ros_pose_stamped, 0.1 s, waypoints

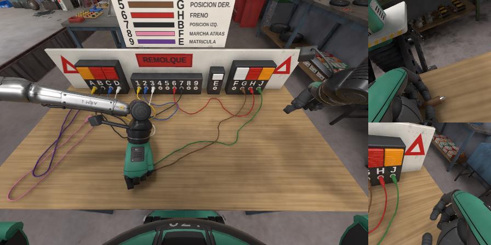R 436 -349 137, 20 16 -97, 64 -77 0, 13, tips 17 27 106, 17 67 108, 6 43 74, -10 40 66, -21 39 60. L 253 164 14, -5 26 -96, 98 18 0, 0, tips 18 -35 105, 19 -56 107, 6 -44 71, -10 -40 63, -21 -39 57. Base. Head 0 46. Camera 128 0 451, 61 0 -79, 0 -100 0
right_pose: {position: {x: 0.4360, y: -0.3486, z: 0.1375}, orientation: {x: -0.932, y: -0.339, z: -0.122, w: 0.043}}
right_gripper: {position: 0.0127}
right_thumb: {thumb_x: 0.0175, thumb_y: 0.0273, thumb_z: 0.1060}
right_index: {index_x: 0.0173, index_y: 0.0666, index_z: 0.1079}
right_middle: {middle_x: 0.0064, middle_y: 0.0433, middle_z: 0.0738}
right_ring: {ring_x: -0.0098, ring_y: 0.0404, ring_z: 0.0660}
right_little: {little_x: -0.0213, little_y: 0.0392, little_z: 0.0597}
left_pose: {position: {x: 0.2528, y: 0.1638, z: 0.0139}, orientation: {x: -0.633, y: -0.763, z: -0.084, w: 0.104}}
left_gripper: {position: 0.0000}
left_thumb: {thumb_x: 0.0176, thumb_y: -0.0350, thumb_z: 0.1049}
left_index: {index_x: 0.0192, index_y: -0.0562, index_z: 0.1066}
left_middle: {middle_x: 0.0061, middle_y: -0.0437, middle_z: 0.0713}
left_ring: {ring_x: -0.0100, ring_y: -0.0401, ring_z: 0.0634}
left_little: {little_x: -0.0214, little_y: -0.0395, little_z: 0.0574}
base: {forward: 0.0000, left: 0.0000, turn_left: 0.000}
head: {pan: 0.000, tilt: 0.799}

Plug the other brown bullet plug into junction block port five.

right_pose: {position: {x: 0.4364, y: -0.3487, z: 0.1373}, orientation: {x: -0.935, y: -0.332, z: -0.121, w: 0.042}}
right_thumb: {thumb_x: 0.0166, thumb_y: 0.0273, thumb_z: 0.1061}
right_index: {index_x: 0.0171, index_y: 0.0664, index_z: 0.1078}
right_middle: {middle_x: 0.0064, middle_y: 0.0435, middle_z: 0.0727}
right_ring: {ring_x: -0.0099, ring_y: 0.0406, ring_z: 0.0649}
right_little: {little_x: -0.0207, little_y: 0.0394, little_z: 0.0590}
left_pose: {position: {x: 0.2537, y: 0.1595, z: 0.0432}, orientation: {x: -0.635, y: -0.761, z: -0.087, w: 0.105}}
left_thumb: {thumb_x: 0.0186, thumb_y: -0.0430, thumb_z: 0.1019}
left_index: {index_x: 0.0202, index_y: -0.0472, index_z: 0.1036}
left_middle: {middle_x: 0.0061, middle_y: -0.0438, middle_z: 0.0675}
left_ring: {ring_x: -0.0101, ring_y: -0.0404, ring_z: 0.0612}
left_little: {little_x: -0.0209, little_y: -0.0395, little_z: 0.0547}
base: {forward: 0.0002, left: 0.0000, turn_left: 0.001}
head: {pan: 0.006, tilt: 0.792}
